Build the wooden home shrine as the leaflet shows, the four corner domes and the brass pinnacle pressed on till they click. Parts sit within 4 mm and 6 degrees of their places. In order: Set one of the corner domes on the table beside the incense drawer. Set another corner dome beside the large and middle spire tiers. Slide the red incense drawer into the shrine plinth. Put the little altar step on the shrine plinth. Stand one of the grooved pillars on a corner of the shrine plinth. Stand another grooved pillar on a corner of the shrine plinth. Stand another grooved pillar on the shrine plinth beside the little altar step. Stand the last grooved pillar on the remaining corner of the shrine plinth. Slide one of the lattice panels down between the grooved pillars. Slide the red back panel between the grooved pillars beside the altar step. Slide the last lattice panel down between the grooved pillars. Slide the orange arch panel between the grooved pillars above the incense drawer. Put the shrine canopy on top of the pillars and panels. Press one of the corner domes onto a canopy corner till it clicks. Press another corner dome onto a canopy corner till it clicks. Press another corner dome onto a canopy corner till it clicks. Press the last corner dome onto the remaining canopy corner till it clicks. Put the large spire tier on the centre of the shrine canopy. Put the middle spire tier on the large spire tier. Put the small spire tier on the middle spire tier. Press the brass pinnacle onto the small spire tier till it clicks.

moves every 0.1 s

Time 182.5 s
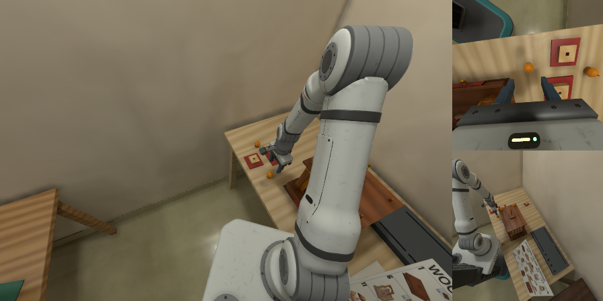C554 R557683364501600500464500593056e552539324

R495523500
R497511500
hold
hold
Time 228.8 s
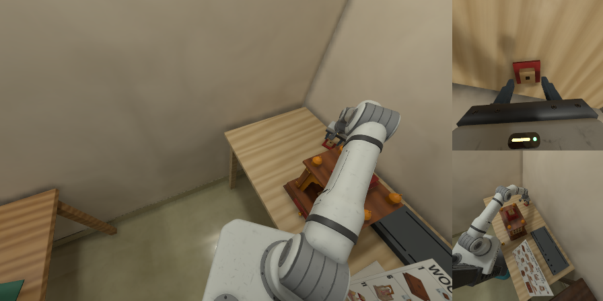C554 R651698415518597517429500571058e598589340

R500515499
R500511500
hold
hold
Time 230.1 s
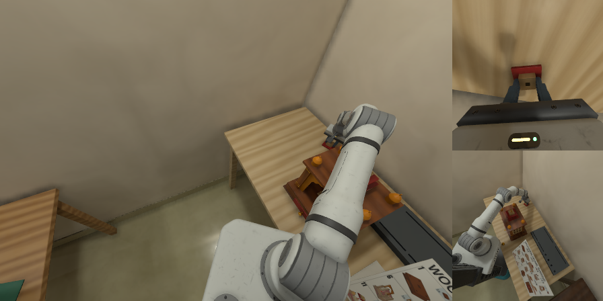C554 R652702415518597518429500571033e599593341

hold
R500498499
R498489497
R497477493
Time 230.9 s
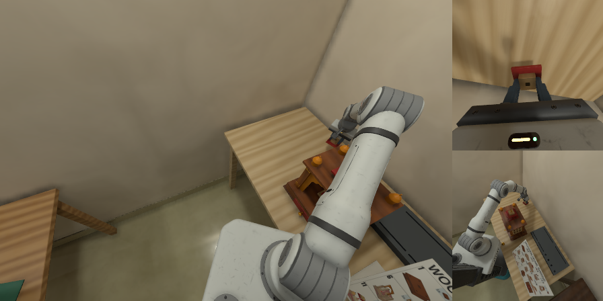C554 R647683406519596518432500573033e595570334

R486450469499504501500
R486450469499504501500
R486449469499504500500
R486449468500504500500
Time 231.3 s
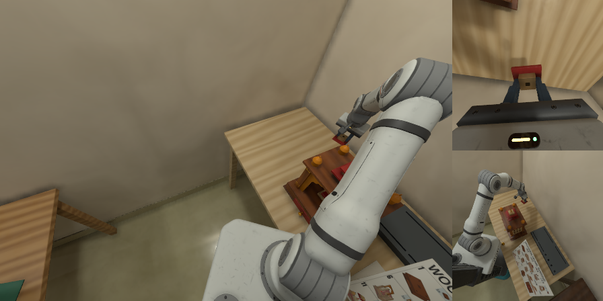C554 R641662393520597517436500577033e588549322

R485450468500504501500
R486450468499504501500
R486450468499504500500
R485450468499504500500
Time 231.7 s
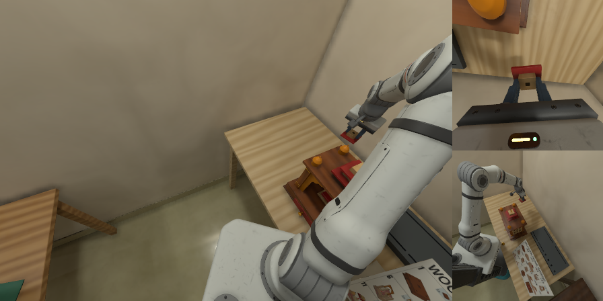C554 R635641379521597515441500581033e578533306

R484451467500504500500
R484452466500504500500
R483456462499505501500
R481461457499506501500
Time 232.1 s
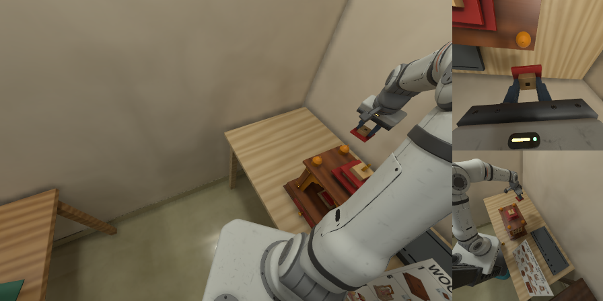C554 R627620364522597514446500584033e566522289

R479467454499506500500
R478470452500506500500
R477476450500506500500
R476482449499507501500
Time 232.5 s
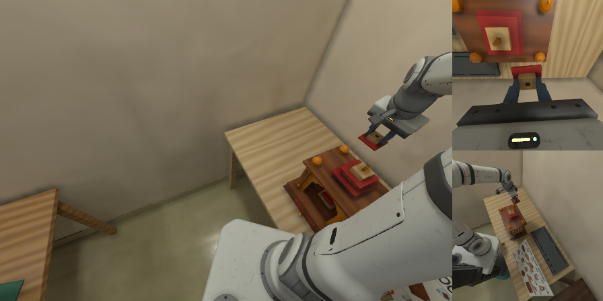C554 R618608344523596513454499589033e552516269

R478490452499506501500
R482498459499505500500
R488506474499504500500
R494511488
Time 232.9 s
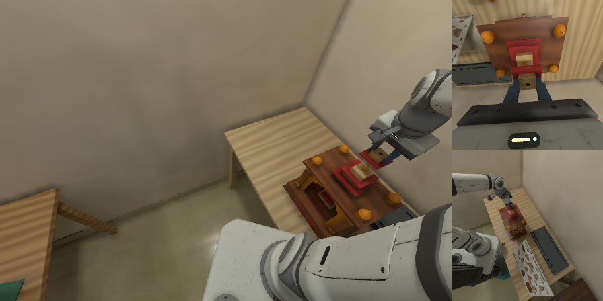C554 R610607327524597510461500592033e541515255

R499508496
hold
hold
R500500501
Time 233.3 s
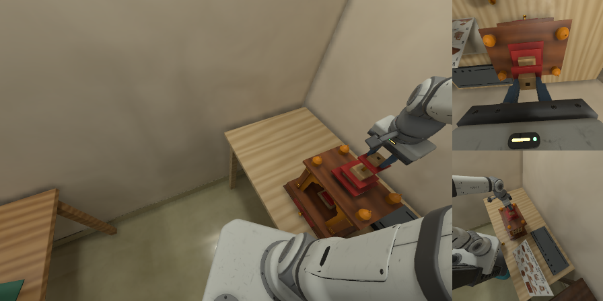C554 R609609325523597510461500592033e541515255

hold
R500502500
R500504500
R500505500
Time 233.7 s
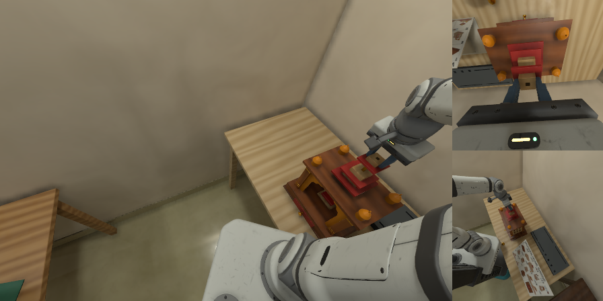C554 R609610326523597510461500592033e541515255

R500505500
R499505500
R500506500
R500506500
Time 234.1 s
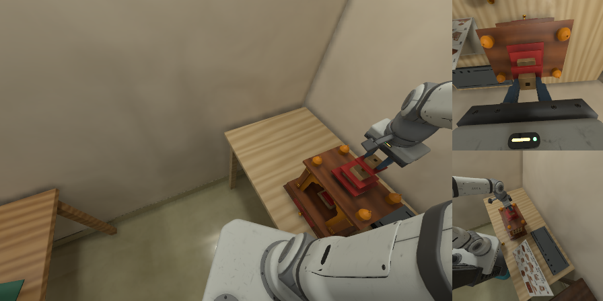C554 R609612326524597510461500592033e542515256

R500505500
R500505500
R500505500
R500505500
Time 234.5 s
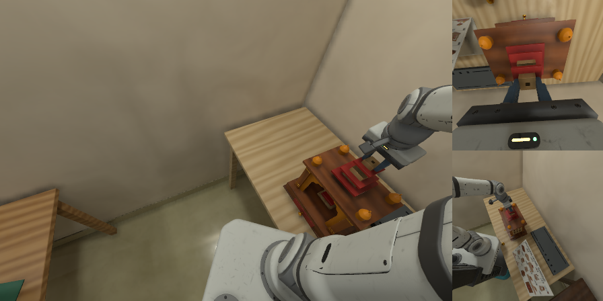C554 R609614326523597510461500592033e543515257

R500505500
R500505499
R500505499
R500505500
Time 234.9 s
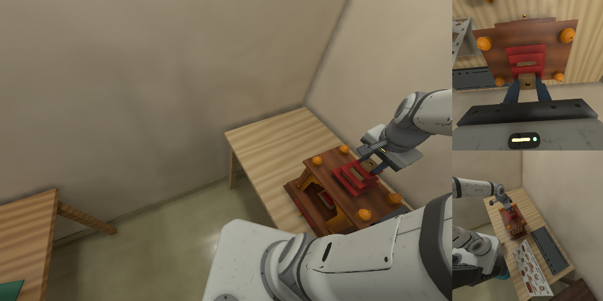C554 R609617326523597510461500592033e543515258

R500505500
R500505500
R500505500
R500505500
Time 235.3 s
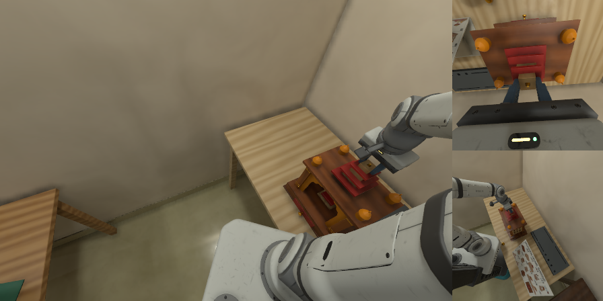C554 R609619326523597510461500592033e544515259

R500505500
R500503500
hold
hold
R500500500
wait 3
R500500500500500500523
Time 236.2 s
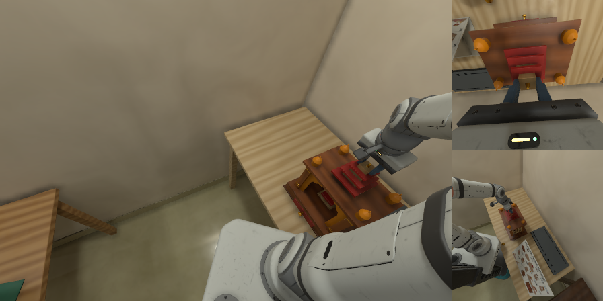C554 R609620326523597510461500592033e545515259

hold
hold
hold
hold
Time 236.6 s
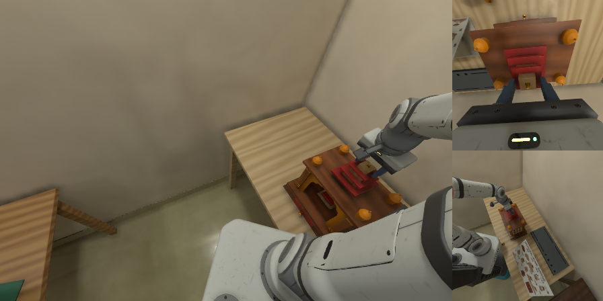C554 R609620326523597510461500592055e545515259

hold
R500496500
R500488500
R497481500
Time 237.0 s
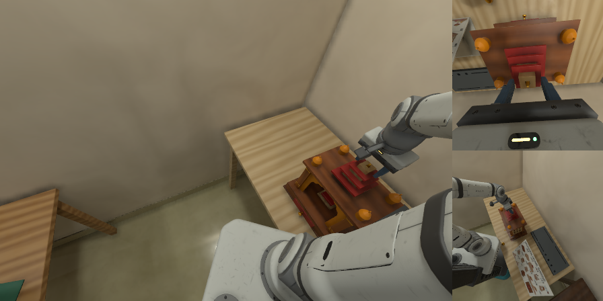C554 R609618326523597510461500592056e544515258

R491479499500500501500
R482484498499500503500
R469494497498499505500
R460506498497499507500
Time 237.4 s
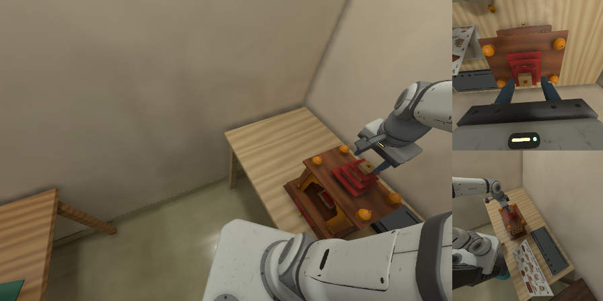C554 R601612325520598509461500592056e539515252

R455521497496499508500
R456530497497499507500
R461531497497499507500
R467526497498500506500
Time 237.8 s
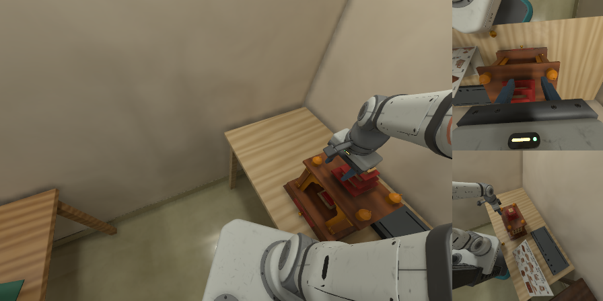C554 R583622324510599504459500591056e541515252

R477519499498500504500
R486511499499500503500
R493505499
hold
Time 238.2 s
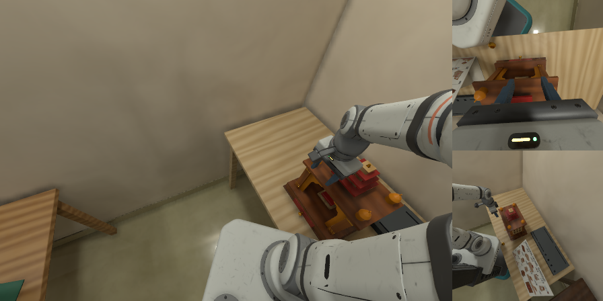C554 R576628323505600502460500591056e542515253

hold
hold
B499500499
B493500494
B484500485
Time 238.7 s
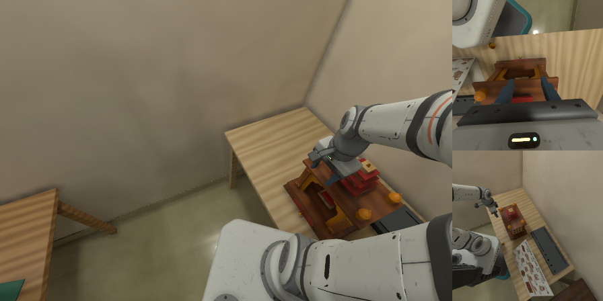C554 R576628323505600502459500591056e542515253

B474501474
R500499498 B466501463
B459501455
B454502446
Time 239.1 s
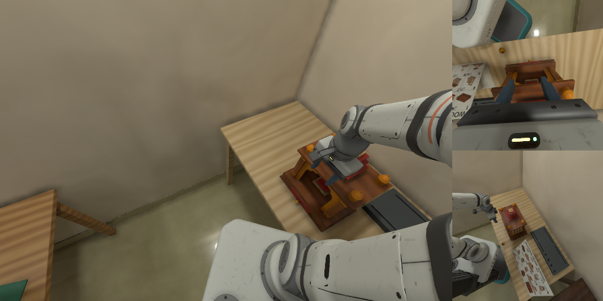C554 R576628323505600502459500591056e542515253

R500500499 B451502440
B450503438
B451503437
B455504441
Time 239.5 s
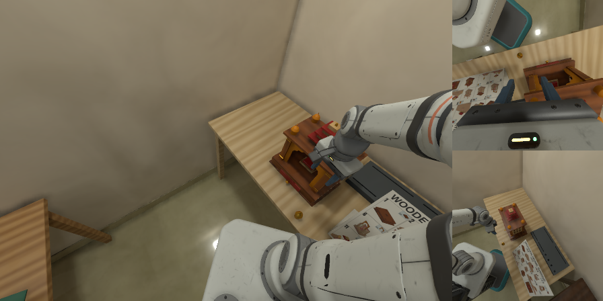C554 R576628323505600503459500591056e542515254

B461504447
B467505456
B475506469
B485506482
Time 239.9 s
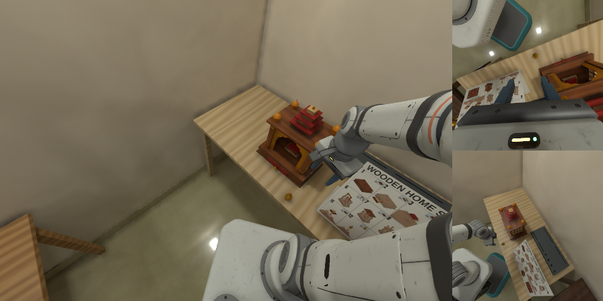C554 R576628324505600503459500591056e542515254

R500501502
hold
hold
hold
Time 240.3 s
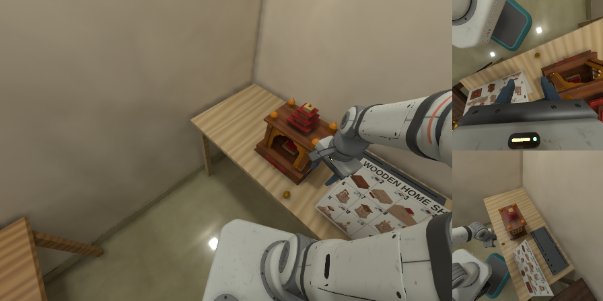C554 R576628323505600502459500591056e542515253

R500499499
hold
hold
R500502500 B500500500
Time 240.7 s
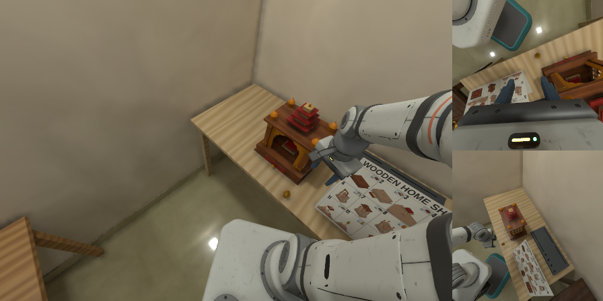C554 R576628323505600503459500591056e542515253

R499511503
R498522505
R498537510499500501500
R497549513
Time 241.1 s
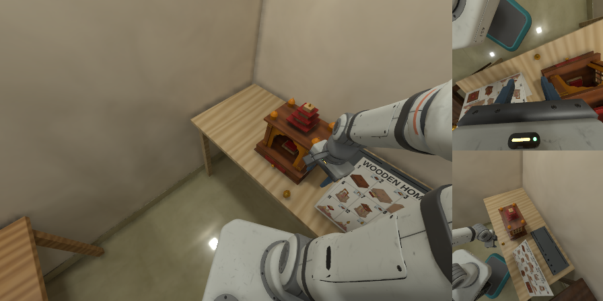C554 R576635325505600503459500591056e546515263

R496555514500500502500
R496556514500499502500
R496556514
R496556514500500501500
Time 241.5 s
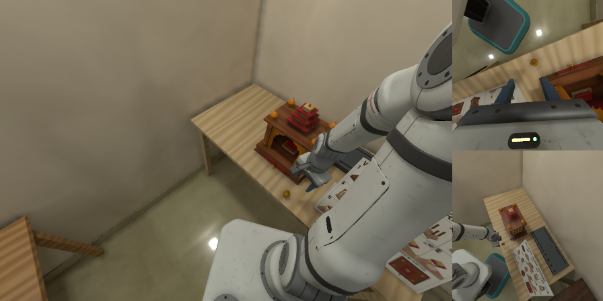C554 R574662332502600501459500591056e557521291

R496552513500500501500
R496545511500500501500
R497533509
R498522505
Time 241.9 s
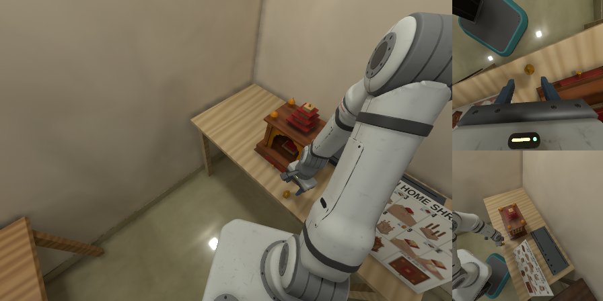C554 R572680337501600500459500591056e564533314

R499510503
hold
hold
R500500499
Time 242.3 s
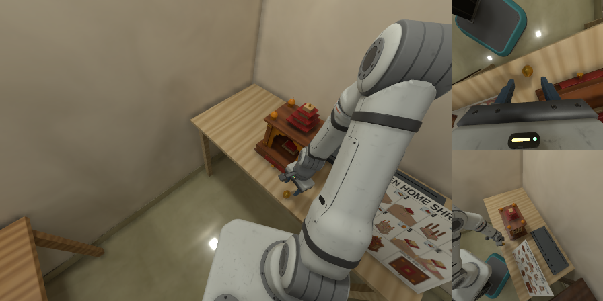C554 R572684338501600501459499591056e565535317

R500501499
R500507500
R500515500500499501500
R501525501
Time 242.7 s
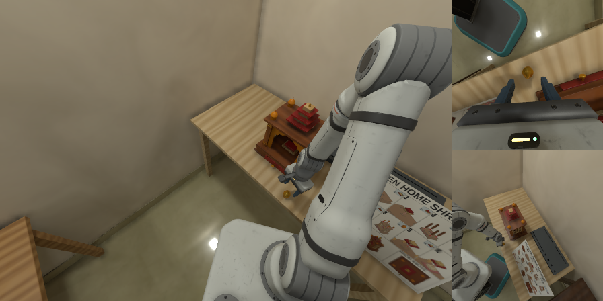C554 R572687338500600501458499591056e566538320

R501532500
R500532500
R500528500500500500500
R500521500
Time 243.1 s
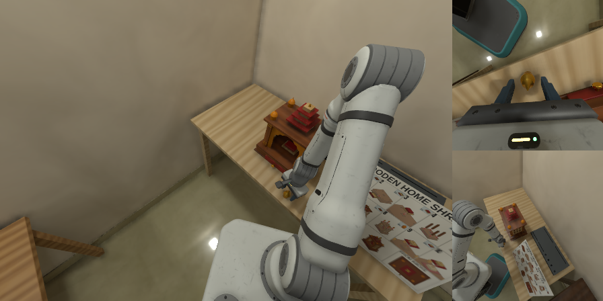C554 R572701338500600500458500591056e570549331

R500515500
R500507500
hold
hold
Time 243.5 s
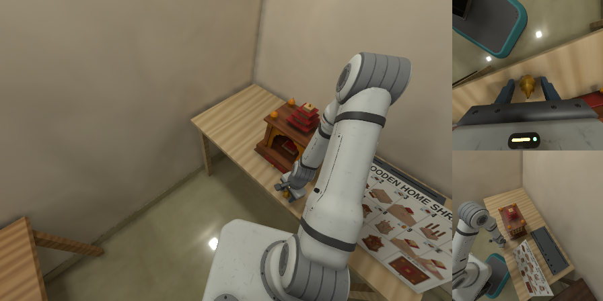C554 R572705338500600501458499591056e571553334

hold
R500500500
R500500500500500500460
R500500500500500500460
R500500500500500500460
hold
R500500500500500500460
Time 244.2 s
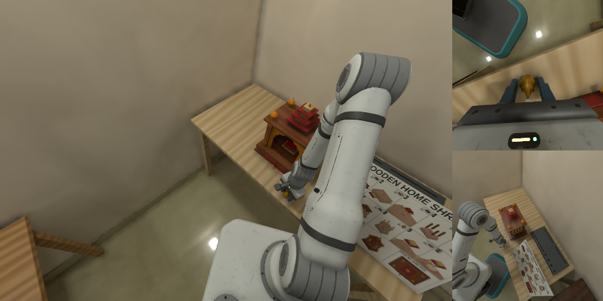C554 R572705338500600501458499591038e571553334

R500500500500500500462
hold
hold
R500493500
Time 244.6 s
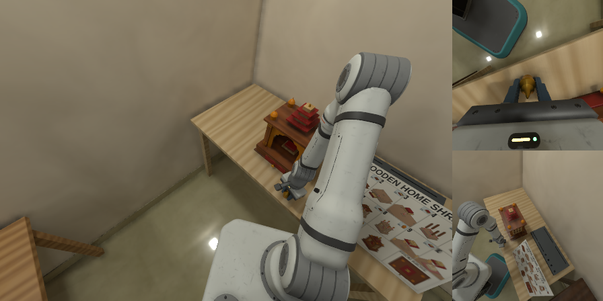C554 R572705338500600501458499591032e571553334

R500481502
R501466505
R502453509
R502444512
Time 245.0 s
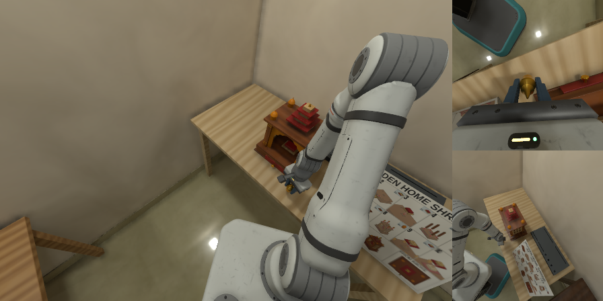C554 R573688341500600501458499591032e567542324

R502440513
R503440514
R503440514
R503440514
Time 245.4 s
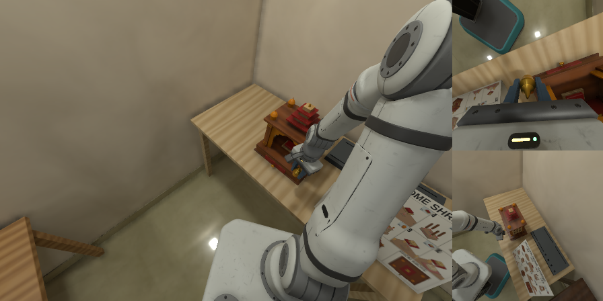C554 R574662347500600501458499591032e559526303

R503440515
R503440517
R504441518500499500500
R505443522
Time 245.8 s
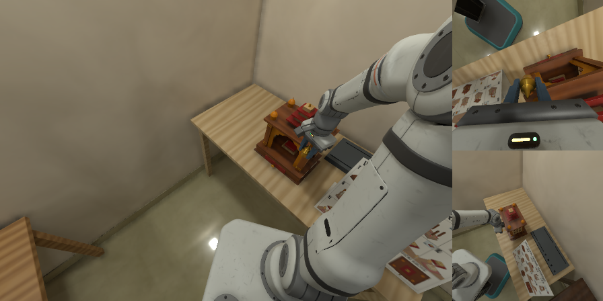C554 R575639353500600501457499590032e554519286

R506446528
R507452537
R508458544
R509464549500499500500
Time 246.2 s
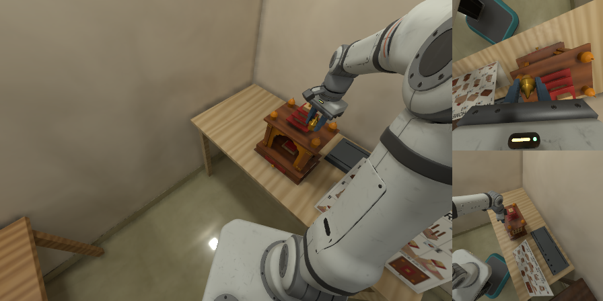C554 R579616370501600500457500590032e553519287

R510469552
R510477552500499500500
R510486549
R508497538
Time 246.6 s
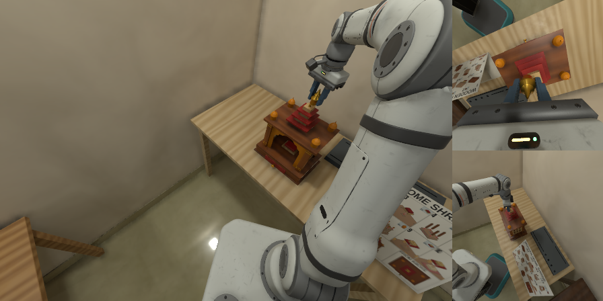C554 R583607391500600500456500590032e557526303

R505506522
R502509508
R500505502501499500500
hold
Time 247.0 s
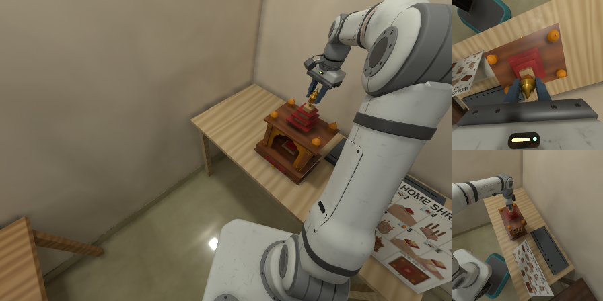C554 R584610395500600500456500590032e559529309

hold
hold
R500501499
R500503499
R500505500
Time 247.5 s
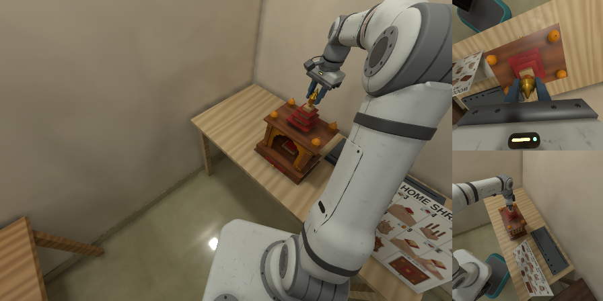C554 R584611395500600501455500589032e559529309

R500505500
R500506500
R500506499
R500506499
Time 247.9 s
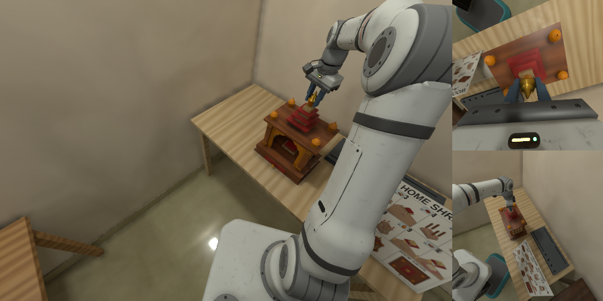C554 R584614395500600501455500589032e559529309

R500505500
R500505500
R500505500
R500505499
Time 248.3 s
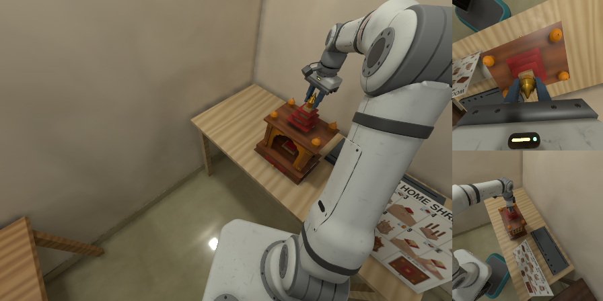C554 R584615395500600501455499589032e559530310

R500508499
R500510500
R500512500
hold
R500511499
